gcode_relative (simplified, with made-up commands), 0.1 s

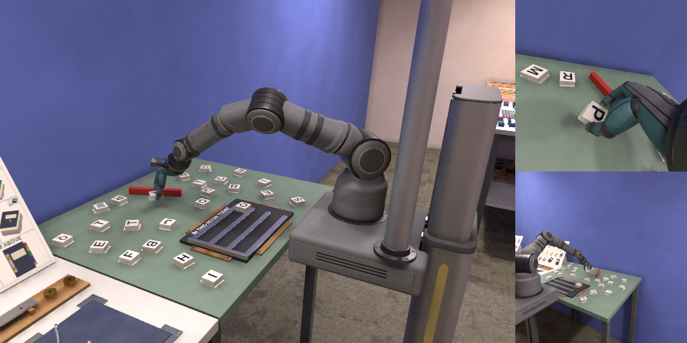R 674 52 47, 22 27 -94, 75 -66 -1, 18, tips 13 17 104, 12 60 105, 5 37 57. Base. Camera -128 996 587, 40 -84 -35, -90 -44 3

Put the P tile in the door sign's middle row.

G91 G1 X-14.1 Y-6.0 Z0.2 A0.1 B0.2 C5.2 S4.3
M100 (thumb) -1.0 -2.1 1.0
M100 (index) -0.7 2.4 1.2
